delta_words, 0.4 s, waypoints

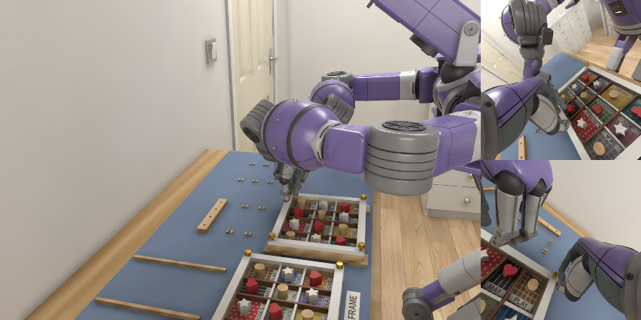R 112 469 998, 1 100 0, -96 0 29, 0, tips 17 39 107, 19 52 108, 6 43 74, -10 41 66. L 93 427 866, 0 100 0, -45 -1 -89, 20, tips 15 -29 124, 24 -64 125, 6 -65 125, -10 -40 66. Base. Camera 531, -2 37 93, 100 5 0

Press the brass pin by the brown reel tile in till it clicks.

R down 10 tipaway 0t501503498i501496498m500500497r500500497 L close 1t500500500i500499500m500500500r500500499 B500500500
